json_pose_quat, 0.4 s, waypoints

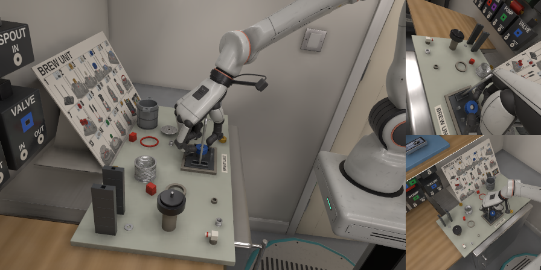R 553 47 902, -12 -10 -99, 75 65 -16, 21, tips 22 36 155, 27 93 156, 9 63 99, -14 58 89, -31 58 80. Base. Camera 497 716 1342, 7 -86 -51, -98 -15 12
{"arm": {"position": [0.553, 0.047, 0.902], "rotation": [0.033, -0.414, -0.907, 0.073], "gripper": 0.021, "thumb": [0.022, 0.036, 0.155], "index": [0.027, 0.093, 0.156], "middle": [0.009, 0.063, 0.099], "ring": [-0.014, 0.058, 0.089], "little": [-0.031, 0.058, 0.080]}, "base": [0.000, 0.000, 0.000]}

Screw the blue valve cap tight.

{"arm": {"position": [0.554, 0.047, 0.902], "gripper": 0.007, "thumb": [0.007, 0.046, 0.154], "index": [0.041, 0.083, 0.156], "ring": [-0.014, 0.058, 0.088], "little": [-0.030, 0.058, 0.079]}}
